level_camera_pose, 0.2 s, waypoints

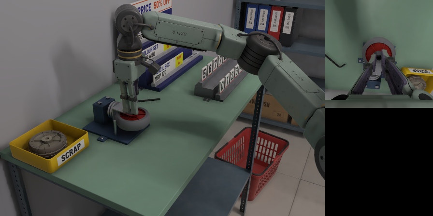R -86 464 861, 0 100 0, -40 0 -92, 12. Base. Camera 559, 0 48 88, 100 0 0
R478616465500600500460500408012 B500500500

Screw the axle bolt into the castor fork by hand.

R478616465500600500451500413006
